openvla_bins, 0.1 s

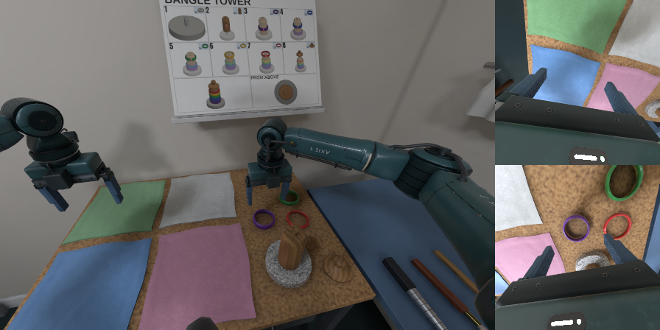R 58 98 555, 0 82 57, 98 -12 17, 95. L -376 87 446, 0 82 57, 98 -12 17, 110. Base. Head -12 35. Camera 1308, 0 -82 -57

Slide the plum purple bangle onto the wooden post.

128 137 135 128 128 128 219 128 128 128 128 128 128 255 128 128 128 128 128
